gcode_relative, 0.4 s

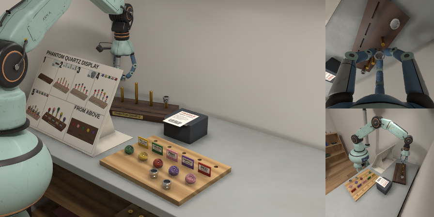R 603 156 146, 0 -1 -100, 94 34 0, 21, tips 0 -19 146, 16 10 146, -16 9 146. Base. Camera -584 -999 683, 72 58 -38, 63 -78 1

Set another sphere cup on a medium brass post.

G91 G1 X3.7 Y9.7 Z-16.8 A0.0 B0.0 C0.0 S5.9
M100 (index) 1.6 0.2 0.0
